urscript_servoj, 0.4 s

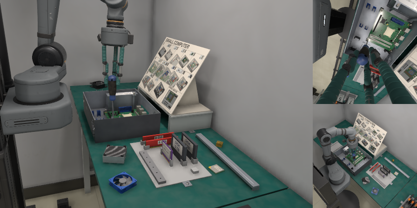R joints -73 85 -3 120 -28 77 -7, 325 75 213, -7 -8 -99, 40 91 -10, 37. Torso joints 718. Base. Camera 102 -894 491, 37 86 -35, 93 -37 5
servoj([-1.2717, 1.4837, -0.0460, 2.0976, -0.4808, 1.3482, -0.1283])
rq_move(182)
set_torso([0.718])
set_base([0.000, 0.000, 0.0000])

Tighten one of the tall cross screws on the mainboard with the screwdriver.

servoj([-1.2685, 1.4948, -0.1807, 2.2318, -0.4351, 1.2078, -1.0156])
rq_move(255)
